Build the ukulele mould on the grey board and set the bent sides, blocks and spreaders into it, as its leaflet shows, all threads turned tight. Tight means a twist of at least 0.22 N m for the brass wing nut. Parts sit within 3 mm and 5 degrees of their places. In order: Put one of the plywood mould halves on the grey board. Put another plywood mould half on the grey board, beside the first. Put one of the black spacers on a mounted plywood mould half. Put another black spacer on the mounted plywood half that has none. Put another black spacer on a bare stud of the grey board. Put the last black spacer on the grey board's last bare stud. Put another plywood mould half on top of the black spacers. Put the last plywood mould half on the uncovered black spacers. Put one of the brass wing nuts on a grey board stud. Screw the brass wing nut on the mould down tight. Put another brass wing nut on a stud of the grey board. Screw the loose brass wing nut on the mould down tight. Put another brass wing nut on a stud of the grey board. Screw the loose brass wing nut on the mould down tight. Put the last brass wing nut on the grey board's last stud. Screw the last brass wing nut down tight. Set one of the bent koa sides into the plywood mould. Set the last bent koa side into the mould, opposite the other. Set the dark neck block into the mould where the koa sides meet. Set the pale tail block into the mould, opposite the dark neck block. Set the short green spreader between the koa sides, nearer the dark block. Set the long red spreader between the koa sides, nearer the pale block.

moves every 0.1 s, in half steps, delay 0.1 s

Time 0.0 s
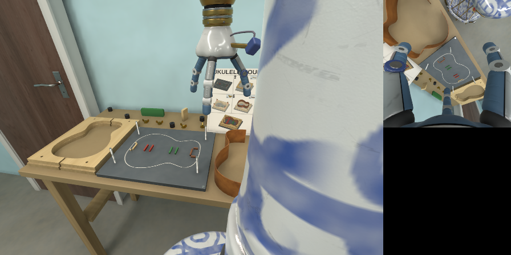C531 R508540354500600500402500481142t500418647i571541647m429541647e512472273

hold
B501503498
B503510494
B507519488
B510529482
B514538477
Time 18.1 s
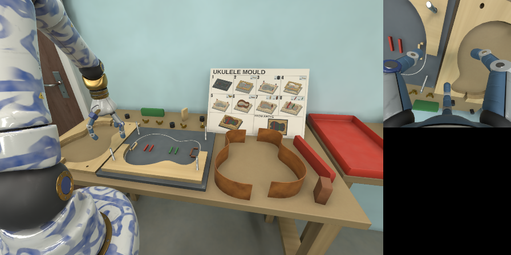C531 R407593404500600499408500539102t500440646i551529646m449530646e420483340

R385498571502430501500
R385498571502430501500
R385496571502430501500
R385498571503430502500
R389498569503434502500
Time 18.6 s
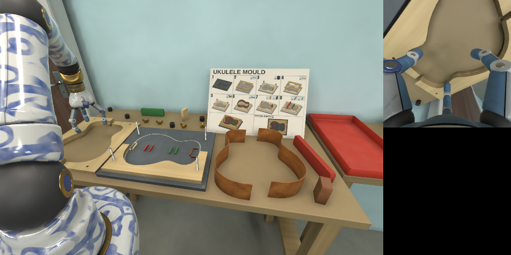C531 R377592423500600499403500477102t500440646i551529646m449530646e409498356

R397498565502438501500
R421498550502452501500
R450500532502468501500
R475500516503484502500
hold
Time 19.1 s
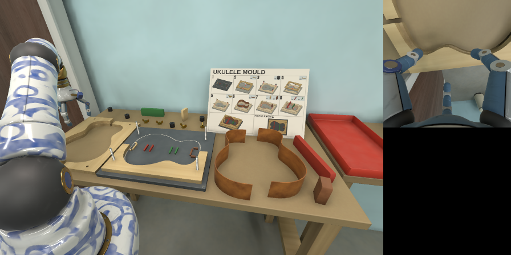C531 R354591436500600499425500434102t500440646i551529646m449530646e396521368

hold
hold
hold
R502508501
R500518500
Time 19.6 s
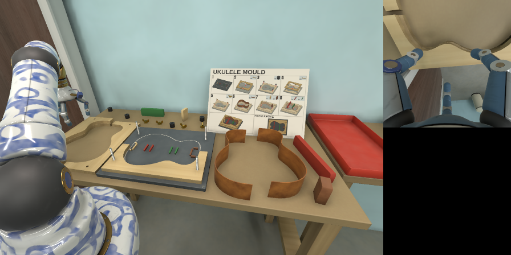C531 R353591437500600500426500433102t500440646i551529646m449530646e396522368

R500534500
R501548498
R500552500
R500550500
R500540500
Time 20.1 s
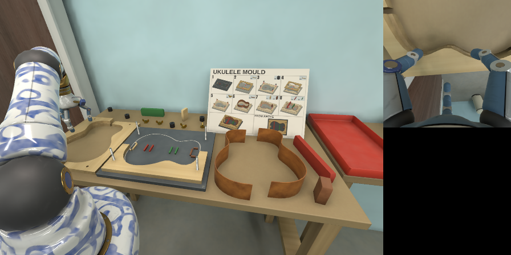C531 R353601437500600500426500433102t500440646i551529646m449530646e395524369

R501532498
R501520498
R500512500
hold
hold
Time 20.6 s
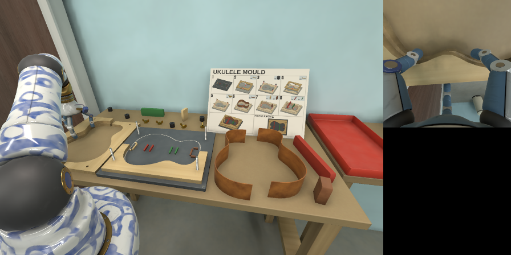C531 R353608437500600500426500433102t500440646i551529646m449530646e395527370

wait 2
Rt500505500i497498500m503498500
Rt500507500i495497500m505497500
hold
Ri495497500m505497500
Ri495497500m505497500
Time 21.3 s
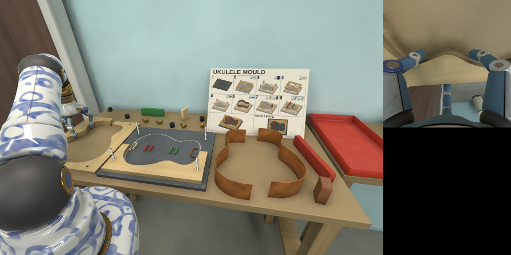C531 R353608437499600500426500433093t500446646i547527646m453527646e395527370

Ri495497500m505497500
Rt500502500i495497500m500500501
Rt500505500i496498500
Ri496498500m499501500
Rt500505500i496498500
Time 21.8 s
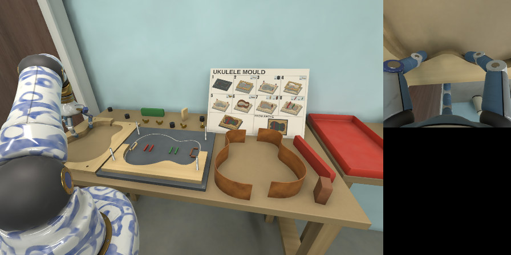C531 R353608437500600500426500433084t500449646i541524646m455526647e395527370

Rt500505500i499500500
hold
Rt500507499i490494498m511494499
Rt500515497i478487494m523487496
Rt500522495i471483490m531481492
Ri472486491
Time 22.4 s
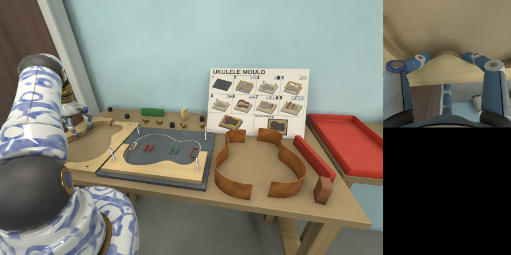C531 R353609437499600500426500433075t500456646i537520646m456526646e395527370

Ri474489492m531482492
Ri474491492
hold
R500498500m530482492
R506488499500502500500
R518474496500506500500i474492492
R547460491500516500500
R575454487500528500500
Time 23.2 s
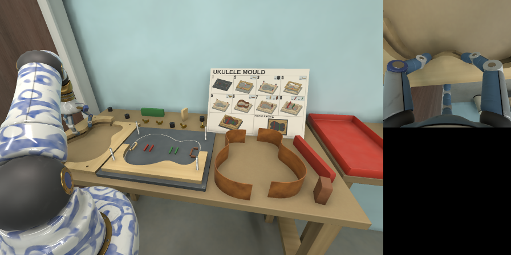C531 R356605437500600501424500435073t500457646i535519646m455525646e396524369

R603454484498536499500i473493492
R619460480497542500500
R627464479497546500500
R627466479498546499500e554438463
R627468479498546499500e548446464
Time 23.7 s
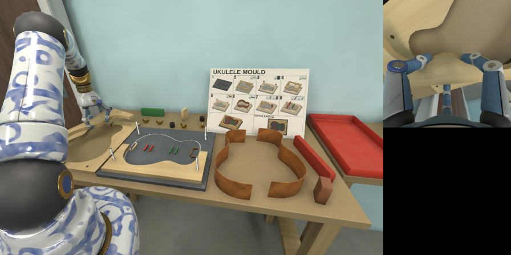C531 R384595432499600501406500465073t500458646i534520646m455525646e411505363

R630470479498546499500e547454465
R631472480497546500500
R630476479497546500500
R630478479500546500500
R627482479500546500500
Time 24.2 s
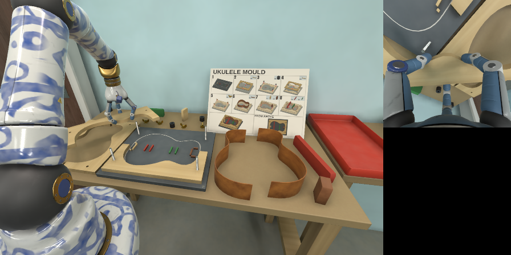C531 R417589427499600501400499506073t500458646i534520646m454525646e424493354

R630486479498546499500t500518496i474493492
R630490479498546499500
R630492479498546499500
R630496479500546500500
R627500479500546500500
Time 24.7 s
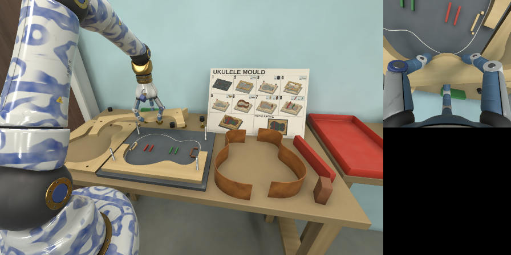C531 R455586421499600501414499550073t500458646i534521646m454525646e437489349

R623502478500544500500
R602510482500536500500
R577516489500526500500
R540516493498516499500
R518512496
